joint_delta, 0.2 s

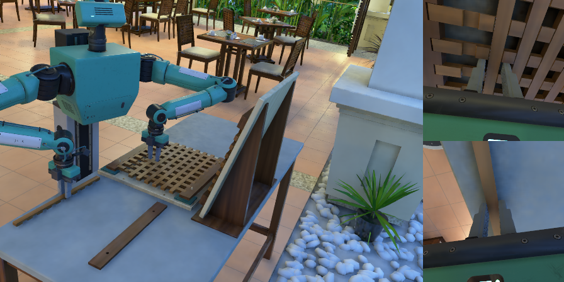R joints 69 79 -93 139 69 -77 -41, 347 -333 21, 0 0 -100, 97 23 0, 17. L joints 86 31 -105 132 -104 80 29, 360 80 44, 0 0 -100, 96 27 0, 26. Torso joints 612. Base. Camera 1467 -943 863, -56 71 -43, 74 66 13

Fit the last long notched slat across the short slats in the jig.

R520508518513531477498492 L530504517512539508501500 B500500500
